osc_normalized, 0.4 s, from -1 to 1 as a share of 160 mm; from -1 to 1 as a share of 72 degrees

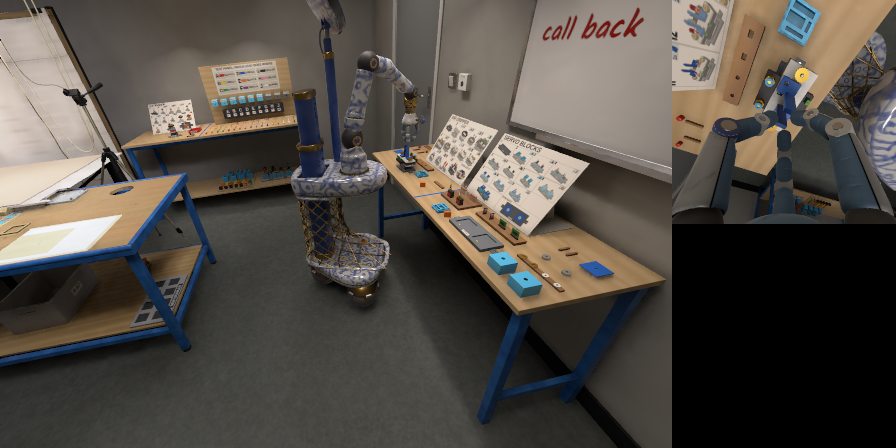R 341 262 898, 0 1 -100, -94 -33 0, 19, tips 0 -17 147, 15 9 147, -15 9 147. Base. Camera 321 -1425 1392, -23 82 -53, 97 21 -9

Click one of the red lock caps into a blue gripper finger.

[0.000, 0.000, 0.000, 0.000, 0.000, 0.000, 0.74, 0.000, 0.000, 0.000, 0.000, 0.000, 0.000, 0.000, 0.000, 0.000, 0.015, 0.389, 0.000]
